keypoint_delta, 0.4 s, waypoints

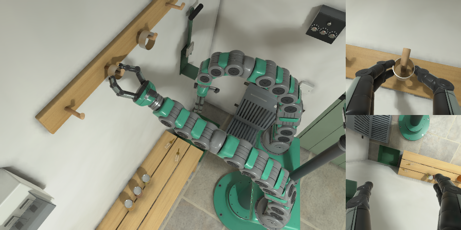R 170 1163 734, 0 100 0, -23 0 -97, 126, tips 0 -75 146, 12 74 147, -12 74 147. L -170 676 524, -75 -58 31, 49 -18 85, 36, tips 0 28 146, 12 -25 147, -12 -26 146. Camera 1864, 1 88 48, 100 -2 0

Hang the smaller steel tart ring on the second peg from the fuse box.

R500500500500500499500500499 L494507503493502488508496514t500494498i500506498m500506499
